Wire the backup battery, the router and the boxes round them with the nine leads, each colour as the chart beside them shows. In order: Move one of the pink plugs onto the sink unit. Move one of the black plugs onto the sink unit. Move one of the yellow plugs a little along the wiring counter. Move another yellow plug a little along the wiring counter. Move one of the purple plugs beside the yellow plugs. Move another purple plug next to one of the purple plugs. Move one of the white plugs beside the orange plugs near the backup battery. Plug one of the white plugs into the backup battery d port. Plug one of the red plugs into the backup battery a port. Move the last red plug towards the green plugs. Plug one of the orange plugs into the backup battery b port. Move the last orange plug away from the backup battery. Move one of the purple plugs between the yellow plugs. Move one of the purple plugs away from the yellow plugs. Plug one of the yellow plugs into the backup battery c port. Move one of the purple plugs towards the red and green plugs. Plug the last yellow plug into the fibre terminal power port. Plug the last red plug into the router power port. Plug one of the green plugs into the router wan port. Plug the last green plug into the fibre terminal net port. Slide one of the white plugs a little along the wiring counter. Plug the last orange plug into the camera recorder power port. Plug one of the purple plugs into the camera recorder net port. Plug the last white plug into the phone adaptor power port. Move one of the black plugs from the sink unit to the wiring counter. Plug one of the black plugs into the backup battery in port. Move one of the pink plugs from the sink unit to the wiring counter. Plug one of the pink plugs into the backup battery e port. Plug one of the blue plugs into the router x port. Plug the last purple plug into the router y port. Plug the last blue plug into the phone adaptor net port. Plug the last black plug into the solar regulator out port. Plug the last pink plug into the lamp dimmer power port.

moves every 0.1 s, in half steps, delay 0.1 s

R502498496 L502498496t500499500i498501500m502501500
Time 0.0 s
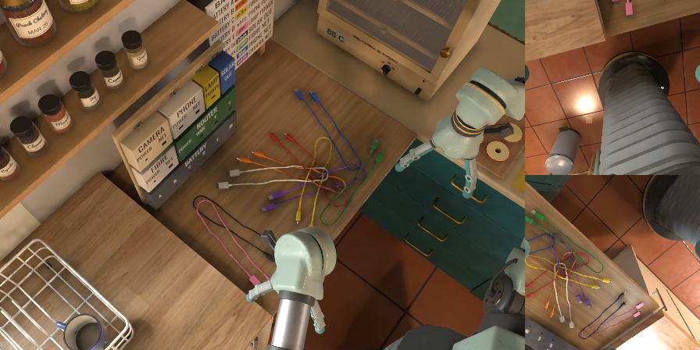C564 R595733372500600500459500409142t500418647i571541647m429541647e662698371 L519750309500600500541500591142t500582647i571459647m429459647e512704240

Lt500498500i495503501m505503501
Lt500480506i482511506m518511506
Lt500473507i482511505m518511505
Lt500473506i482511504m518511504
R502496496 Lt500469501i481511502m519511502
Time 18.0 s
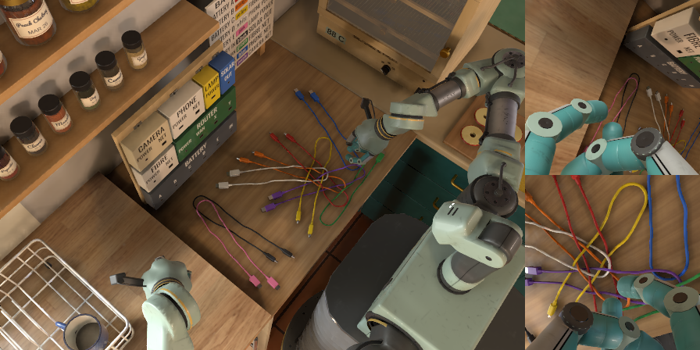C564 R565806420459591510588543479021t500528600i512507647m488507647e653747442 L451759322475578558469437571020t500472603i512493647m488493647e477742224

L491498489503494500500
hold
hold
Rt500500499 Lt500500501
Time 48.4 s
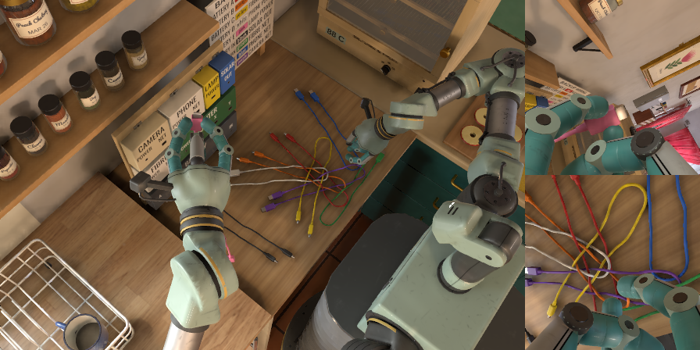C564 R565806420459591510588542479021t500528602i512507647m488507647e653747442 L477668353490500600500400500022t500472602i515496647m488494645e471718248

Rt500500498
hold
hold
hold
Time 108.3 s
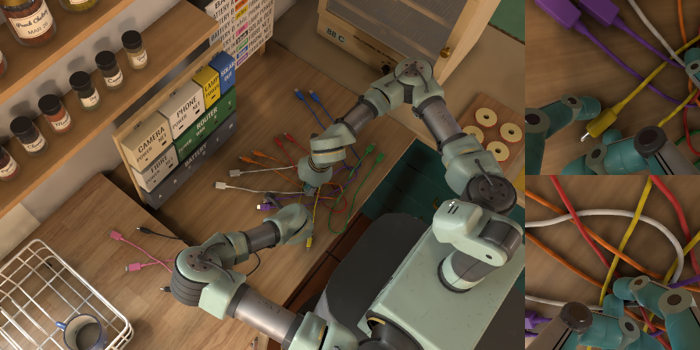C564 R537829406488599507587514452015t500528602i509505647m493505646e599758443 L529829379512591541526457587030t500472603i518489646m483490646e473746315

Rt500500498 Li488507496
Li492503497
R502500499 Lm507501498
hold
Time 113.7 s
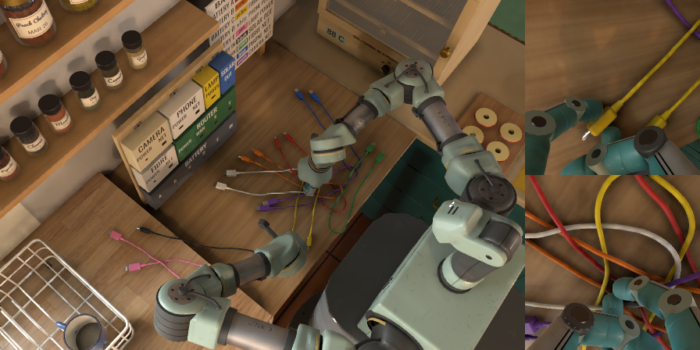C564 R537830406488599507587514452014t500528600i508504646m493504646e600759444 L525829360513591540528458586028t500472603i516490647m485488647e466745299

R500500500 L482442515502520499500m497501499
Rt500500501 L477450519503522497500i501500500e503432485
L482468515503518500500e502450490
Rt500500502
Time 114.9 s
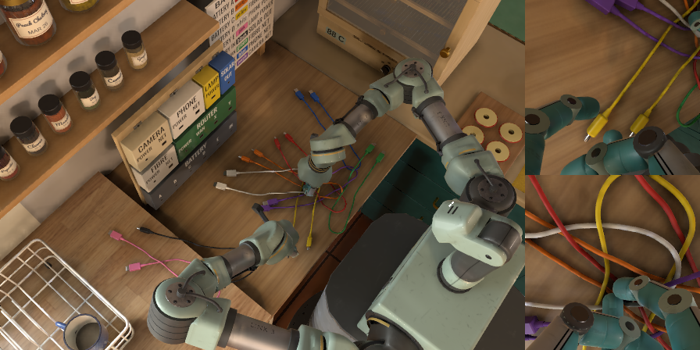C564 R537830406488599507587514452014t500528600i508505646m493504646e599759443 L520818364521590539543456579031t500471603i518489646m481490646e467731295

L448470541506540495500
Rt500500502 L445472546506544495500e499494493
L445478549506546495500e492536496
L440484550508548494500
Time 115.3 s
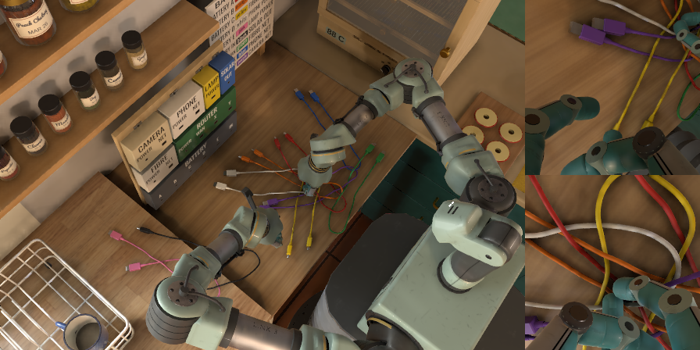C564 R537830406488599507587514452014t500528602i508504646m493504646e599759443 L511814371531588536558453566031t500472603i518489646m481490646e467728294

Rt500500498 L440492550506550492500
L439500551506552492500
L442510552506554492500
L449522551506554492500
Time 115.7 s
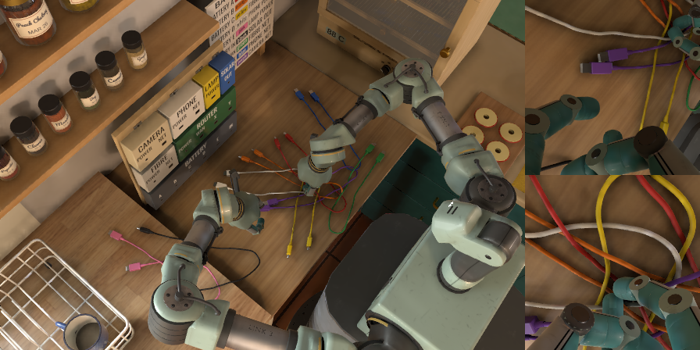C564 R537830406488599507587514452015t500528600i509505646m494504646e599759443 L501814379543586528572448547031t500472603i518489646m481490646e466738298

L456532544506550492500
Rt500500501 L471536534505542493500
L482532523503532495500
Rt500500502 L492520512503520497500
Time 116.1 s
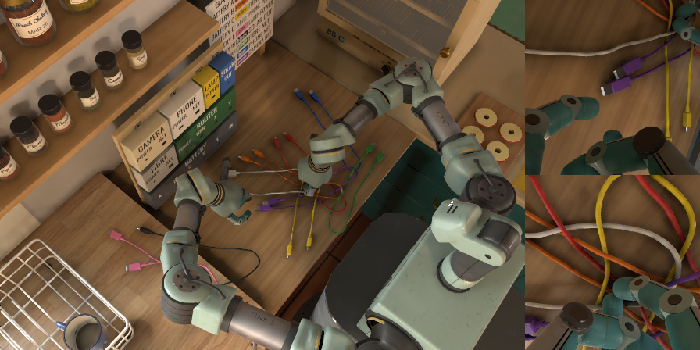C564 R537830406488599507587514452015t500528601i509505646m493504646e599759443 L495819386553583518579444527031t500472603i518489646m481490646e470747308

R502500499
hold
Rt500500498
hold
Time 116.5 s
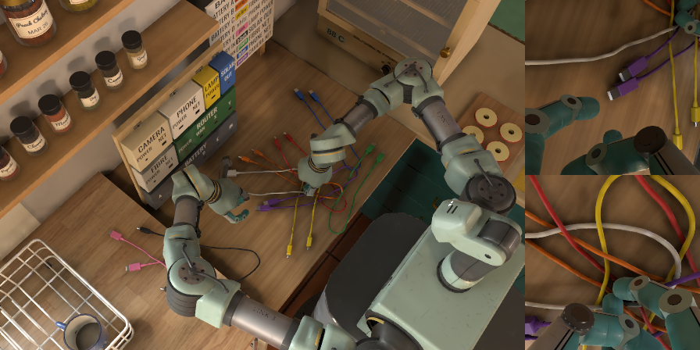C564 R537830406488599507587514452014t500528602i508505646m493504646e599759443 L495821386554583516579444523031t500472603i518489646m481490646e471749310

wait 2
R500502500 L500498497
Rt500500501
Rt500500502
L500498497
hold
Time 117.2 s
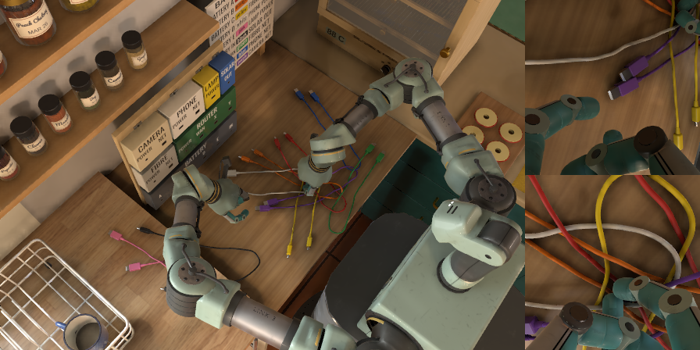C564 R537830406488599507587514452015t500528601i508505646m493504646e599759443 L495821386554583516579444523031t500472603i518489646m481490646e471749310

R502500499t500500501
Rt500500499
R500502497t500500498 L502498499498500501500
L510500499498500507500
L524504501496500514500
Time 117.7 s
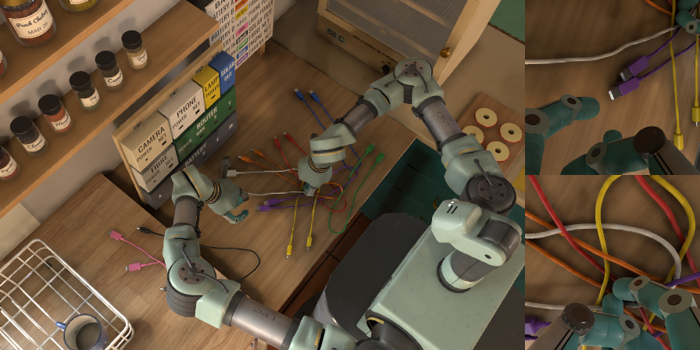C564 R537830406488599507587514452015t500528601i508505646m493504646e599759443 L494821386554583516580444523031t500471603i518489646m481490646e471748311

R502500499 L544510502492500525500
Rt500500501 L561516504488500536500
L573522506488500544500
Rt500500502 L579524507487500547500
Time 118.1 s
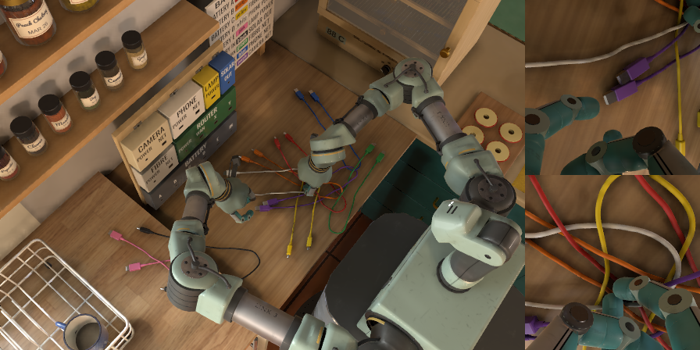C564 R537830406488599507587514452015t500528601i508505646m493504646e600759444 L501823387542590512586457526031t500472603i518489646m481490646e473742316

R500502500 L569526505489500540500
L551528502492500531500
Rt500500499 L528528500
R500500497t500500498 L513524500
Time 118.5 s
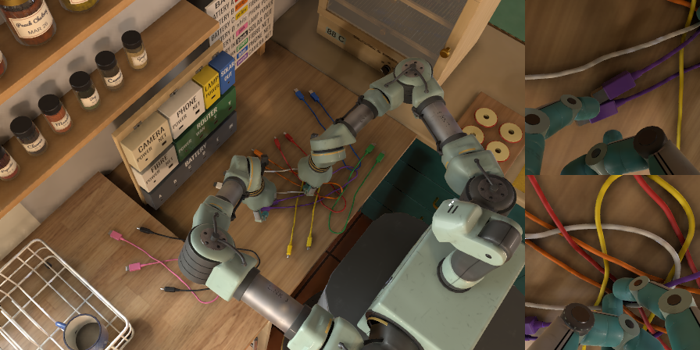C564 R537830406488599507587514452014t500528602i508505646m493504646e599759443 L510828388522597506593478528031t500471603i518489646m481490646e480737326

L505518496
R500502497 Li504499504
Li504500504
Rt500500501 Li503499504
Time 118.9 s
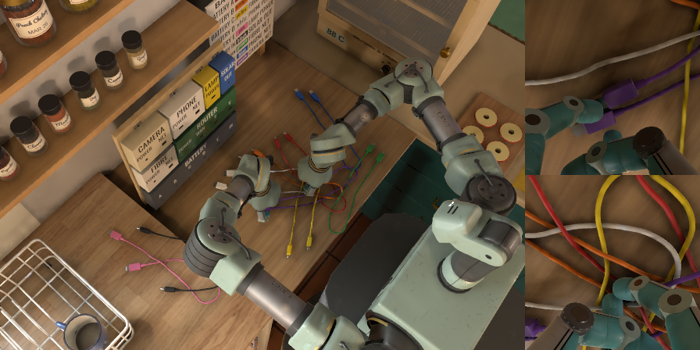C564 R537830406488599507587514452014t500528600i508505646m493504646e599759444 L510829389519598507594480528029t500472603i515491644m481490646e481736326

Li505498504
Rt500500502 Li506497504
R499500498 L508510494
L506504492i508496505
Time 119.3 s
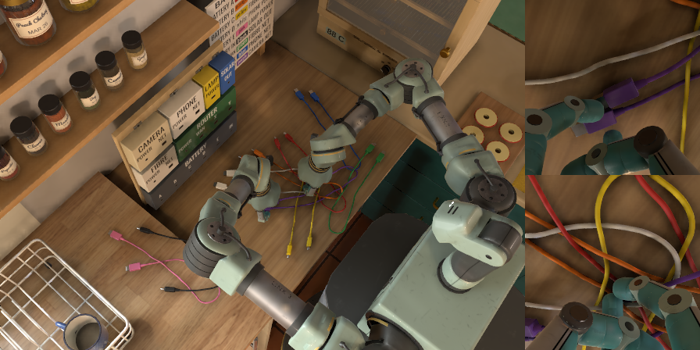C564 R537830406488599507587514452014t500528602i508504646m493504646e599759443 L510829389519598507594480528029t500472603i515491644m481490646e481736326

Rt500500498 L501494492498500494500i508495505
L491484489500500487500i509495505
L476474487503500479500i510495505
L459468485507500468500i509495503
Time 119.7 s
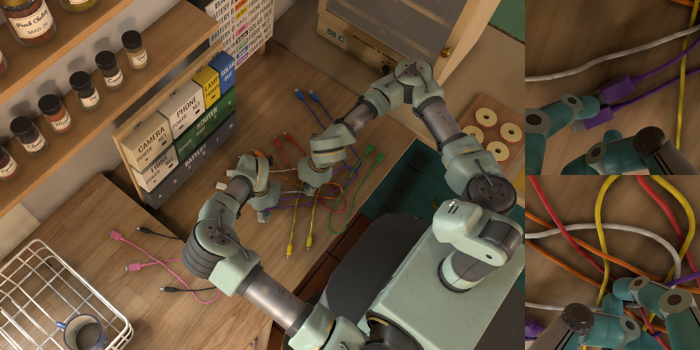C564 R537830406488599507587514452014t500528600i508505646m493504646e599759443 L510827388523597507593476528034t500471603i523487649m481490646e479737324

R500502497 L448468481511500460500i500500499
Rt500500501 L444472479514500454500i495503498
R500500497 L446476480515500456500i493504497
Rt500500502 L457480484512500464500
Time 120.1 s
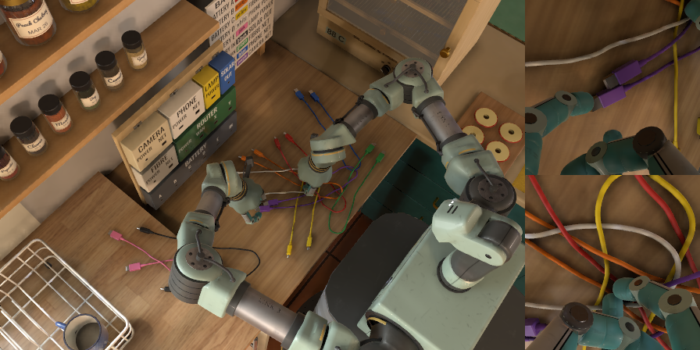C564 R537830406488599507587514452015t500528601i508505646m493504646e599759443 L502822385544589513585454525034t500472603i522488648m481490646e471744312

L470486489509500474500
R502502499 L484490493i498501499
Rt500500498
hold
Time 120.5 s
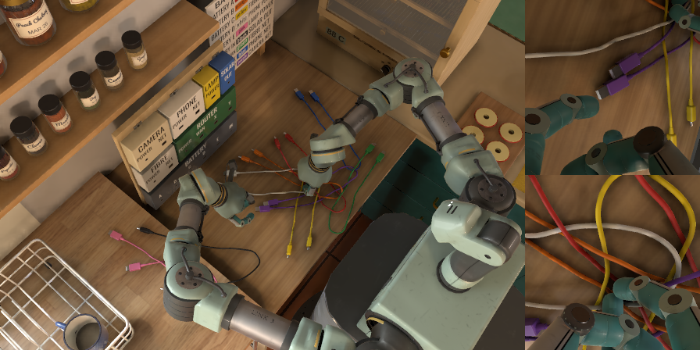C564 R537830406488599507587514452015t500528602i508505646m493504646e599759443 L498821384554583516579444523031t500471603i519490647m481490646e469748308

R502500499
hold
hold
R499502498t500500501 L507502499498496504500
Rt500500502 L513504503498492510500
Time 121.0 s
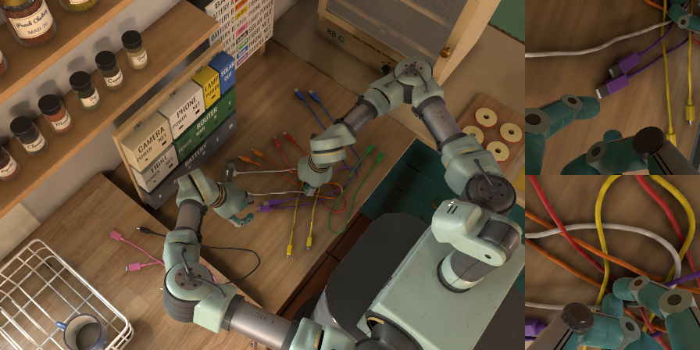C564 R537830406488599507587514452015t500528600i508505646m493504646e599759444 L498821384554583516579444523031t500472603i518490647m481490646e469748308

Rt500500502 L524508506493486519500
R502500499 L532512510489478527500e514460530
L539516512486474533500e523446543
Rt500500498 L540518513486470536500
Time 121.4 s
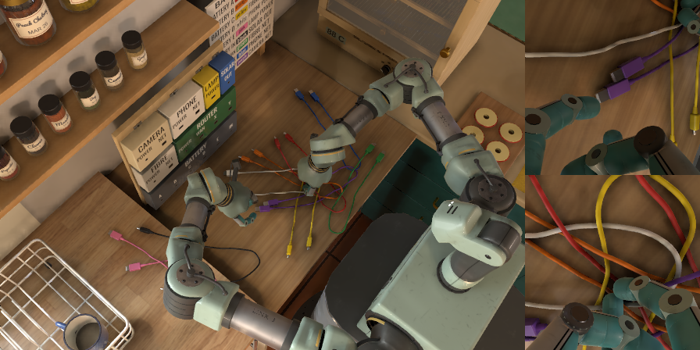C564 R537830406488599507587514452015t500528602i508505646m493504646e599759443 L501823385544588516582453532031t500472603i518490647m481490646e471743311

L540518513484470534500
L537518513484472534500
R500502497 L530520511486476527500
L522524508490484519500
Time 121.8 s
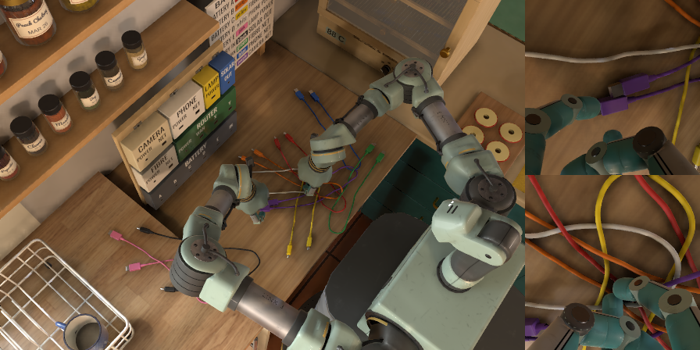C564 R537830406488599507587514452015t500528600i508505646m493504646e599759443 L507826388524596514583472549031t500471603i518490647m481490646e478734321

Rt500500501 L513524503493490511500
Rt500500502 L507522499
L502514499
hold
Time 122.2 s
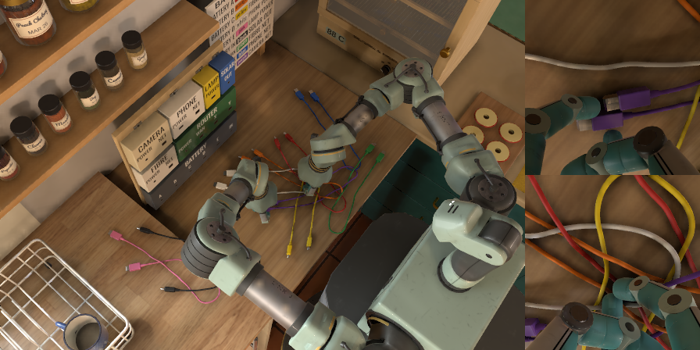C564 R537830406488599507587514452015t500528601i508505646m493504646e599759443 L509830389517598511581480554031t500472603i518490646m481490646e480734326

Li501499501m501499501
Rt500500499 L502504496i502498502
Rt500499498 Li502497502m502498502
Li503496503m502497502
